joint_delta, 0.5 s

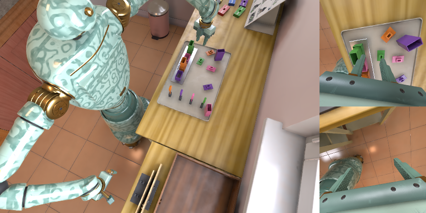R joints 8 94 -37 119 91 -64 51, 310 -450 794, 0 0 -100, 0 -100 0, 110. L joints 77 81 -73 102 118 -103 -56, 427 470 914, -1 -1 -100, 95 -32 0, 39. Torso joints 291. Base. Camera 575 -253 1696, -22 30 -93, 89 44 -7

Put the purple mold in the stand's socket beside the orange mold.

R500500500500500501500500 L541375473316482489220500 B500500500
